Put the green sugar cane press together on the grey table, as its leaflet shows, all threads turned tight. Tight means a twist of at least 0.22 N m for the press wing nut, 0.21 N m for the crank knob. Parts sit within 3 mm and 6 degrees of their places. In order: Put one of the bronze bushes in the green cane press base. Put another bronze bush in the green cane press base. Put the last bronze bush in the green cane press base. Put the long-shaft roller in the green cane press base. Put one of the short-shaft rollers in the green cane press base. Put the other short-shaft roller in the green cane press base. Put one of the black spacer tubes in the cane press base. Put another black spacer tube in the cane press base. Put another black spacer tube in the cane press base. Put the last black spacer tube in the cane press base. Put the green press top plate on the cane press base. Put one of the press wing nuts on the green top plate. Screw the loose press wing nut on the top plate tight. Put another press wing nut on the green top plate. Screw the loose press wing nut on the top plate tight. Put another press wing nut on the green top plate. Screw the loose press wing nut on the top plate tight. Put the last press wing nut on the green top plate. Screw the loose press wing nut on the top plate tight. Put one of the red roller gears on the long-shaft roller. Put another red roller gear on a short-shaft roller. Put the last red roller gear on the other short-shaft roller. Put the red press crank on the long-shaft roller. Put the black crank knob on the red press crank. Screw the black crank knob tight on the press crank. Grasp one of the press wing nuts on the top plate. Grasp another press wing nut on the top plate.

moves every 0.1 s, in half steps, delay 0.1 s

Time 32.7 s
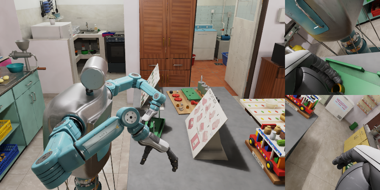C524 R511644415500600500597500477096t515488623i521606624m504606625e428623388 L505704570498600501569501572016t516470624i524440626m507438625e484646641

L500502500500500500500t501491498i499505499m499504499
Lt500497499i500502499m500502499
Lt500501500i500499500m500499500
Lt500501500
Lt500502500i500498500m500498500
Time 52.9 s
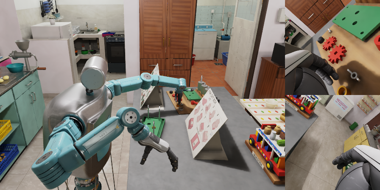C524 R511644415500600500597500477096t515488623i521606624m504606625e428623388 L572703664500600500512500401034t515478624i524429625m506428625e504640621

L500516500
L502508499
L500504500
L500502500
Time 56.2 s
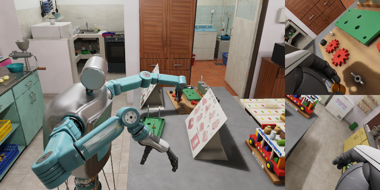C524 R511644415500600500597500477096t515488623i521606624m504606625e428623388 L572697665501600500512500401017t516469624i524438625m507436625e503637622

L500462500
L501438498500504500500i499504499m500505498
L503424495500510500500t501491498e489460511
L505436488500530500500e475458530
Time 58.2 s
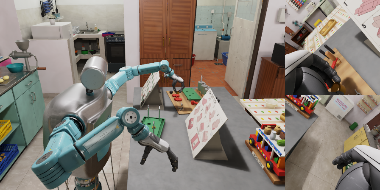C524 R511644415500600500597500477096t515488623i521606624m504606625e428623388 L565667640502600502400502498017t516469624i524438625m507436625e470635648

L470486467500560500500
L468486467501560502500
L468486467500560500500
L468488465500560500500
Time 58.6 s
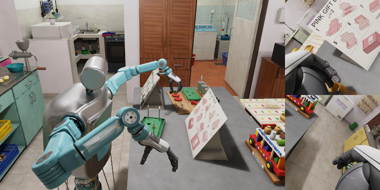C524 R511644415500600500597500477096t515488623i521606624m504606625e428623388 L558664633502600502409502541017t516469624i524438625m507436625e468636649

L466488466500560500500
L466488466501560502500
L466488466501558502500
L463488465500558500500e513486494
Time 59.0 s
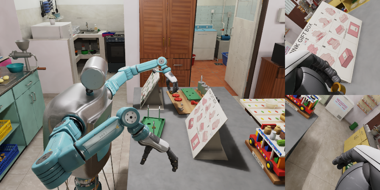C524 R511644415500600500597500477096t515488623i521606624m504606625e428623388 L551661626503600501436502577017t516469624i524438625m507436625e469635648

Re499496502 L461490465500560500500e513482494
L461490465500560500500e514484490
L461488465498558501500e516486489
L461488465499558502500
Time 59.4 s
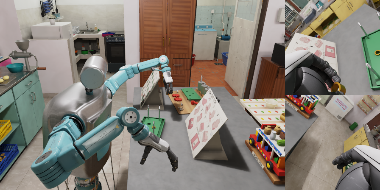C524 R511644415500600500597500477096t515488623i521606624m504606625e428622388 L543659618504600499476502597017t516469624i524438625m507436625e472632647

L459488466500560500500
L459490464500560500500
L459490464500558500500
L459492464501558502500
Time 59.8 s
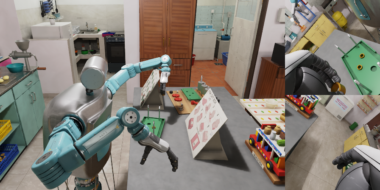C524 R511644415500600500597500477096t515488623i521606624m504606625e428623388 L534656610503600497520502598017t516469624i524438625m507436625e475629645

L457498464501560502500
L457512464500560500500
L457526464498558501500
L455544465499558502500e509498493
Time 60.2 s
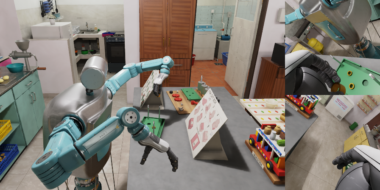C524 R511644415500600500597500477096t515488623i521606624m504606625e428623388 L524656602502600497561501579017t516469624i524438625m507436625e479628643

L454562463501558502500
L456576462500558500500
L457586466498556501500
L471598477498538501500
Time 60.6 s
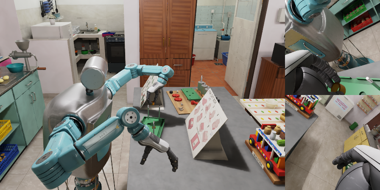C524 R511644415500600500597500477096t515488623i521606624m504606625e428623388 L515669594500600497589502546017t516469624i524438625m507436625e481628642

L484604488500518500500
L495594495500506500500e508514498
L500576500
L500552500
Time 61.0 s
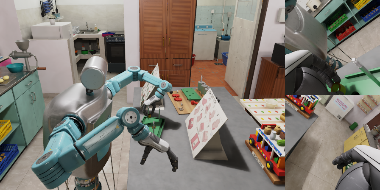C524 R511644415500600500597500477096t515488623i521606624m504606625e428623388 L510690591498600496596503528017t516469624i524438625m507436625e484633641

L500532500500500500500
L501514502
hold
L500500500
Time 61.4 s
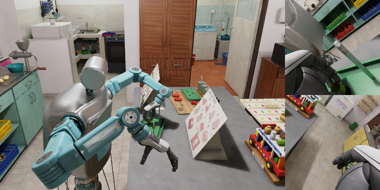C524 R511644415500600500597500477096t515488623i521606624m504606625e428623388 L510698591498600496596503528017t516469624i524438625m507436625e485634640

hold
hold
L498504501502500493500
L496508499505500488500
L496510499505500486500
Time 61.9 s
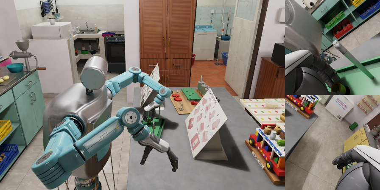C524 R511644415500600500597500477096t515488623i521606624m504606625e428623388 L510699591502600498596499528017t516469624i524438625m507436625e485634640

L496510499505500486500
L498510499503500489500
L498508501
L500508500
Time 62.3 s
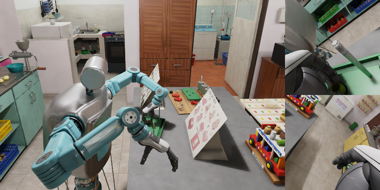C524 R511644415500600500597500477096t515488623i521606624m504606625e428623388 L510701591510599501596490528017t516469624i524438625m507436625e482635642

L500506500
hold
L498502499
hold
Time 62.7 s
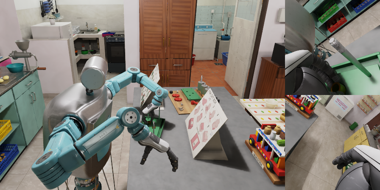C524 R511644415500600500597500477096t515488623i521606624m504606625e428623388 L510702591510599500596490528017t516469624i524438625m507436625e482635642

L498500499
L498500501
L500502500501500502500
L502504501500500506500
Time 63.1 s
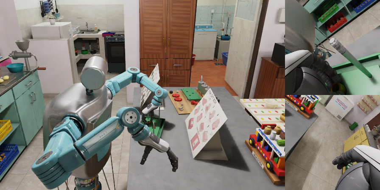C524 R511644415500600500597500477096t515488623i521606624m504606625e428623388 L509703591510599500596490528017t516469624i524438625m507436625e482635642

L504504501497500511500
L504506501495500514500
L504508501495500514500
L504506501496500509500
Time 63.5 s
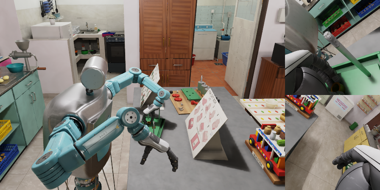C524 R511644415500600500597500477096t515488623i521606624m504606625e428623388 L510704591502600498596499528017t516469624i524438625m507436625e485635640

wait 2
Lt499492498
Lt500496499i500502499m500502499
Lt500501500i500499500m500499500
hold
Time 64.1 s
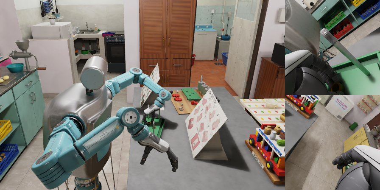C524 R511644415500600500597500477096t515488623i521606624m504606625e428623388 L510704591499600497596502528017t516468624i524437625m507436625e486636639

Lt500502500i500499500m500499500
Lt500503500i500498500m500498500
Lt500504500i500497500m500497500
Lt500508501i500494500m500495500
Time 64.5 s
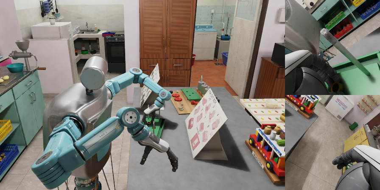C524 R511644415500600500597500477096t515488623i521606624m504606625e428623388 L510704591499600497596502528020t516469624i524435625m507434625e486636639

Lt499509501i500496500m500497500
Lt499509501
hold
Lt499506500
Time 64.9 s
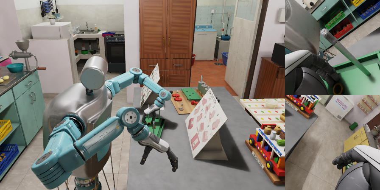C524 R511644415500600500597500477096t515488623i521606624m504606625e428623388 L510704591499600497596502528030t516475624i524430625m507430625e486636639

hold
hold
hold
L500500500t499501501
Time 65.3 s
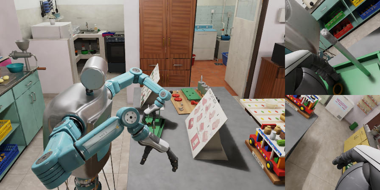C524 R511644415500600500597500477096t515488623i521606624m504606625e428623388 L510704591499600497596502528034t515479624i524430625m507430625e486636639

L501484502
L502464501501498502500t500499501
L511440503500490500500t501497500
L522424506502482499500t501496500e489476507
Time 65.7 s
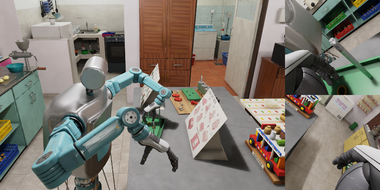C524 R511644415500600500597500477096t515488623i521606624m504606625e428623388 L511699591499600497596502529035t514480625i524430625m507430625e485635640

L534410509502470499500
L545402512500458500500t500501500i499497500m500498500
L552408517500448500500t500508500i499492500m500492500
L557420518501444502500t500513500i500486500m500487500
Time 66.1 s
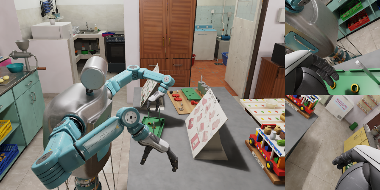C524 R511644415500600500597500477096t515488623i521606624m504606625e428623388 L519679593500600497585501553033t515477625i524429625m507429625e483631641

L555436518502442501500t500517500i500483500m500483500
L554446516502442499500t500514500i500487500m500487500
L550452517502442499500e496484499
L548452516502442499500t500504499i500497500
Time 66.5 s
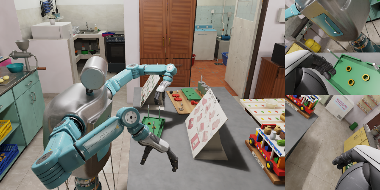C524 R511644415500600500597500477096t515488623i521606624m504606625e428623388 L531665597500600498555501584068t515494625i524411626m507412626e483628641

L545452514502442499500
L542452515499442498500
L539450514499442498500
L537450513502442499500
